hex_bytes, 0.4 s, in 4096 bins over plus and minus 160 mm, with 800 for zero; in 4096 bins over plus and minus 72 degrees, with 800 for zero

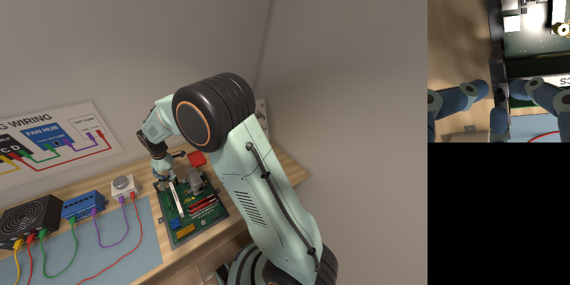R -217 585 370, 0 100 -1, -13 -1 -99, 23, tips 0 -20 147, 17 10 146, -17 10 146. Base. Camera 697, 0 70 71, 100 0 0

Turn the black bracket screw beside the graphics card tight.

7FF80380C8008007F8E4880083F8097D87E680D8297E980B800800800
